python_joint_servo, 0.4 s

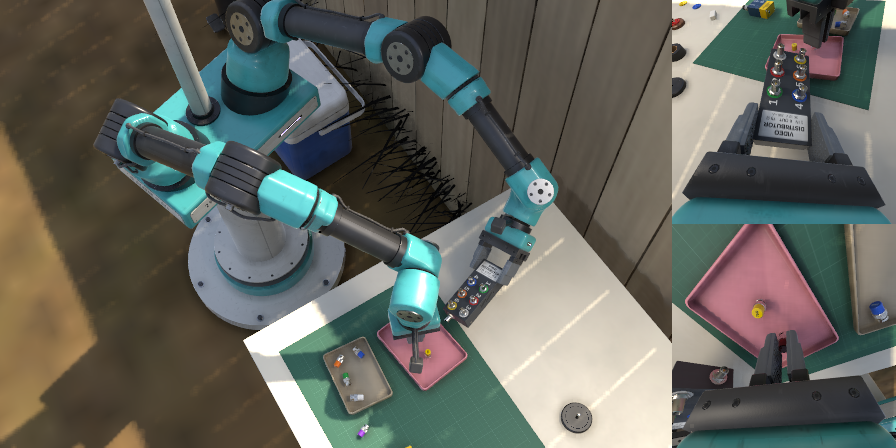R joints -12 59 71 -24 57 -115, 764 -126 51, -1 -1 -100, -61 -79 1, 10. L joints -1 64 53 48 62 56, 808 71 82, 13 -87 -47, -96 1 -29, 60. Camera 1122 -541 1585, -37 29 -88, 74 67 -10
right.servo_j([-0.217, 1.029, 1.246, -0.420, 0.998, -2.012])
right.gripper.move(0.010)
left.servo_j([-0.023, 1.112, 0.927, 0.833, 1.088, 0.979])
left.gripper.move(0.060)

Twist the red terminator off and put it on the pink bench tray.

right.servo_j([-0.212, 1.041, 1.251, -0.425, 0.982, -2.007])
right.gripper.move(0.000)
left.servo_j([-0.022, 1.112, 0.927, 0.838, 1.090, 0.976])
left.gripper.move(0.050)
